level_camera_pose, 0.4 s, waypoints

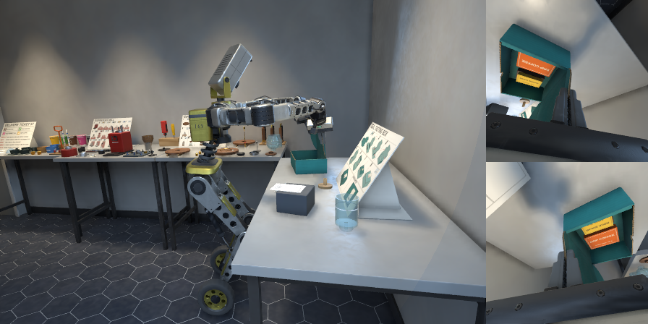R 371 242 1364, 27 84 46, -93 10 36, 2. L 389 241 1681, 23 84 -49, 96 -11 27, 2. Base. Camera 418, -1 23 97, 100 6 0
R593561591527584546407510536002 L597560670523584451596489527002 B500500500

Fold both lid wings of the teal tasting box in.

R589562593544581538423512563003 L593561668540581458582488555003
